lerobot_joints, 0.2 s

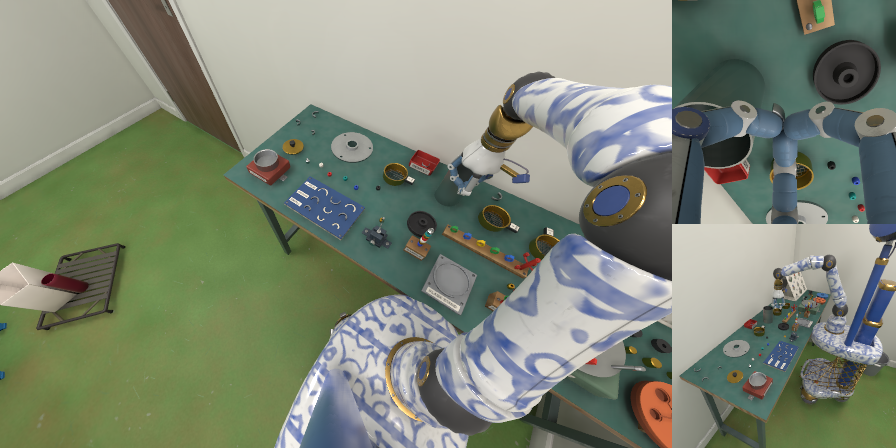R joints -9 21 10 92 -4 67 -113, 508 134 138, 1 -1 -100, -68 73 -1, 2, tips 0 -10 133, 7 5 132, -7 5 133. Torso joints 419. Base. Camera -7 189 625, 40 28 -87, 58 -82 0
{"j1.pos": -9.0, "j2.pos": 21.2, "j3.pos": 10.1, "j4.pos": 91.7, "j5.pos": -4.4, "j6.pos": 67.3, "j7.pos": -113.1, "grip.pos": 1, "thumb_x.pos": 0.0, "thumb_y.pos": -10.4, "thumb_z.pos": 133.0, "index_x.pos": 7.3, "index_y.pos": 4.6, "index_z.pos": 132.4, "middle_x.pos": -6.6, "middle_y.pos": 4.7, "middle_z.pos": 132.9, "t1.pos": 419.1, "forward.pos": 0.0, "left.pos": 0.0, "turn_left.pos": 0.0}

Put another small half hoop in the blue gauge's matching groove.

{"j1.pos": -12.9, "j2.pos": 18.2, "j3.pos": 13.3, "j4.pos": 96.1, "j5.pos": -4.5, "j6.pos": 66.1, "j7.pos": -112.4, "grip.pos": 0, "thumb_x.pos": 0.0, "thumb_y.pos": -6.3, "thumb_z.pos": 130.2, "index_x.pos": 4.3, "index_y.pos": 2.6, "index_z.pos": 130.4, "middle_x.pos": -2.5, "middle_y.pos": -0.3, "middle_z.pos": 128.9, "t1.pos": 419.1, "forward.pos": 0.0, "left.pos": 0.2, "turn_left.pos": 0.0}
